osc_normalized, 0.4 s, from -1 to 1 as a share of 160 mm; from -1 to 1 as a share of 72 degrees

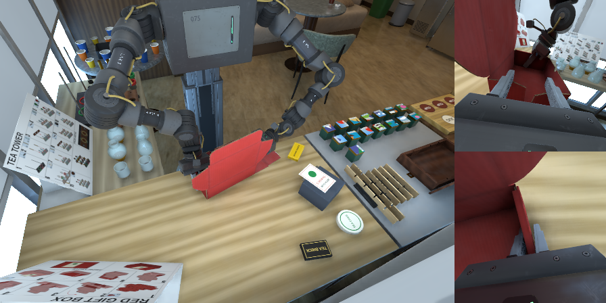R 502 -190 21, 44 -1 -90, 17 -98 10, 16. L 443 24 80, 23 -97 -7, -97 -23 -1, 64. Base. Camera 1017 -265 787, -63 23 -74, 34 94 1

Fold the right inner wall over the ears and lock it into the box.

[-0.002, 0.002, 0.165, 0.016, 0.005, 0.012, 0.44, 0.000, 0.000, 0.000, 0.000, 0.000, 0.000, -0.18, 0.000, 0.000, 0.000]
